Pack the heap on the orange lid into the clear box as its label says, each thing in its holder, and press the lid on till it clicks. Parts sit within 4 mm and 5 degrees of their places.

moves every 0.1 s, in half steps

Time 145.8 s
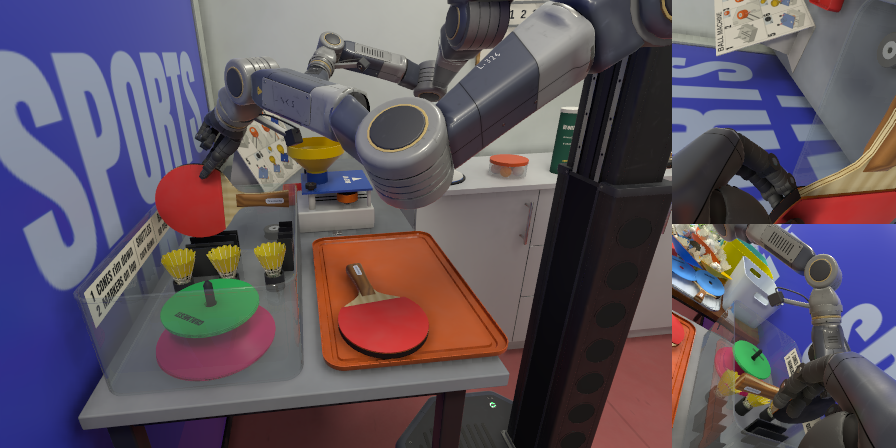C524 R482538481482593467478464409046t515516624i524577625m506577625r490541566l478539560e565522538 L434551431436577497507502400008t515468624i523444625m506444626r490457556l478458551e517526350

L498528501508508494500
L498534499
L502538499502502499500
L504538499
L504540499
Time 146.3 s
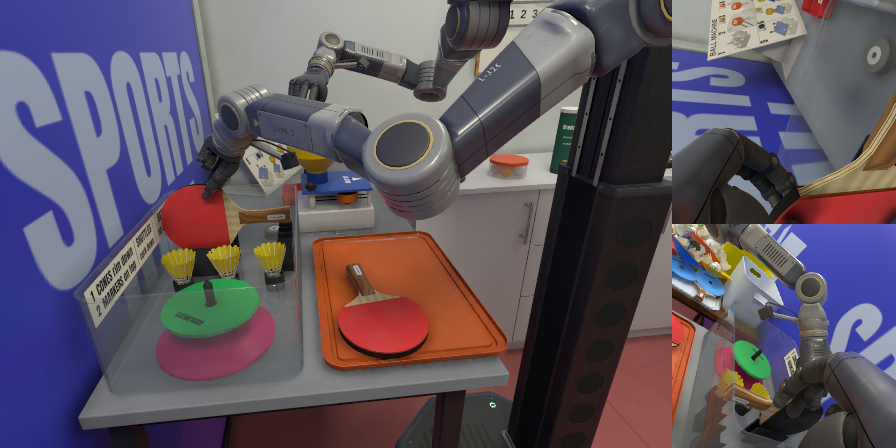C524 R481538481482593467478464409046t515516624i524577625m506577625r490541566l478539560e565522538 L433562432438578502504505400008t515467624i524444625m506444626r490457556l478458551e519530352

L502540499
L503538497
L503534497
L502526499
L504518499
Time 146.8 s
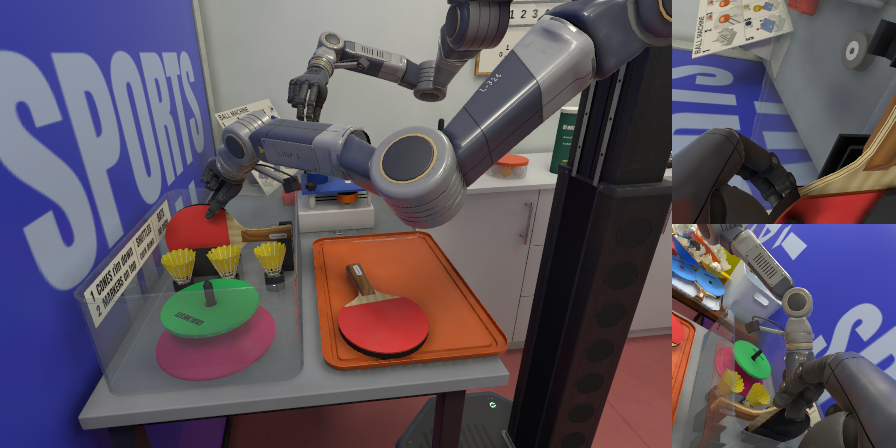C524 R481538481482593467478464409046t515516624i524577625m506577625r490541566l478539560e565522538 L433572432438578502504505400008t515467624i524444625m506444626r490457556l478458551e522534354

L503508497
L502502499
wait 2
Lt500486495i499505498m499507496
Lt500495499i500502500m500503499
Lt500501500i500499500m500499500
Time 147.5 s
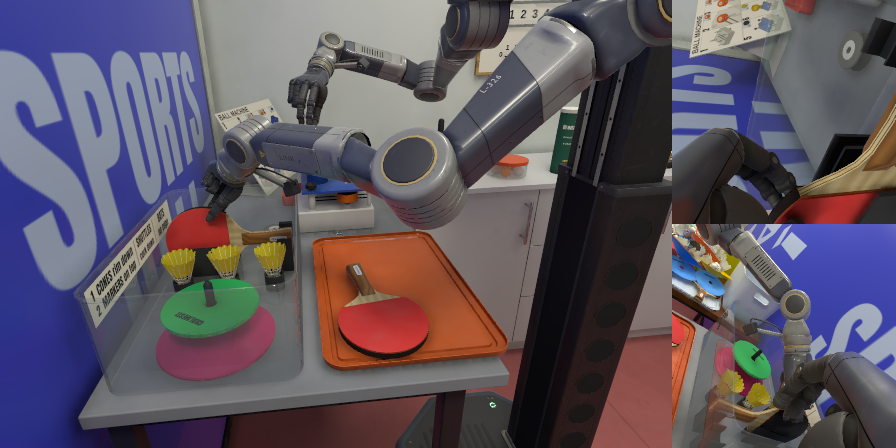C524 R481538481482593467478464409046t515516624i524577625m506577625r490541566l478539560e565522538 L433573432438578502504505400009t515468624i524443625m506444626r490457556l478458551e522534354

Lt500502500i500498500m500498500
Lt500503500i500497500m500497500
Lt500504500i500496500m500496500
Li500494500m500493500r500501502l500501501
Lt499500500r500502506l501502505
